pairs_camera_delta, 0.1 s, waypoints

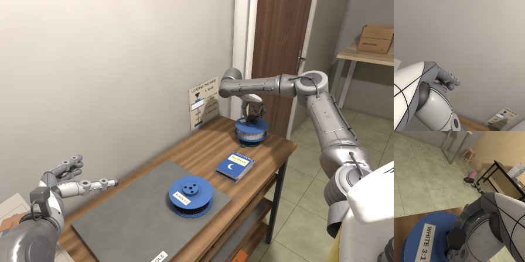R 269 -69 1196, 4 84 54, 100 -2 -4, 36, tips 14 23 134, 26 75 135, 7 76 135, -11 47 60. L -233 90 554, 53 -24 81, 84 26 -47, 104, tips 9 10 133, 25 -112 135, 7 -113 135, -11 -113 131. Base. Camera 1599, -4 -84 -54

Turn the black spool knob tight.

R: position x=+2 y=+1 z=-1 rotation rx=+0.6 ry=+14.6 rz=+9.4 grip=-1 thumb thumb_x=+0 thumb_y=+0 thumb_z=+0 index index_x=+0 index_y=+1 index_z=+0 middle middle_x=+0 middle_y=+1 middle_z=+0 ring ring_x=+0 ring_y=-1 ring_z=+0 | L: position x=+0 y=+0 z=-1 rotation rx=+0.1 ry=+0.0 rz=+0.1 | base forward=+0 left=+0 turn_left=+0.0
